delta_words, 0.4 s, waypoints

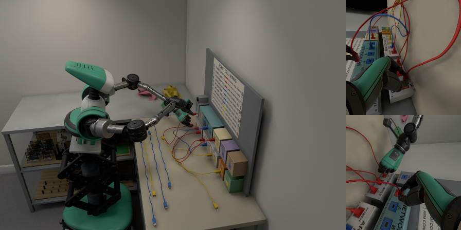R 119 891 1637, 70 70 13, -18 0 98, 3, tips 14 34 125, 16 58 126, 7 45 63, -10 43 56, -22 42 51. L 113 1048 1748, 70 70 13, -19 0 98, 3, tips 15 -34 124, 16 -60 126, 7 -45 63, -10 -43 56, -22 -41 51. Base. Camera 1091, 0 48 88, 100 1 0

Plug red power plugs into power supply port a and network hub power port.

R right 0 close 3t503519494i503481493m500500500r500500500l501499501 L right 4 away 3 tipaway 0 close 3t501493498i501508498m500500501r499500500l501500501 B500500500
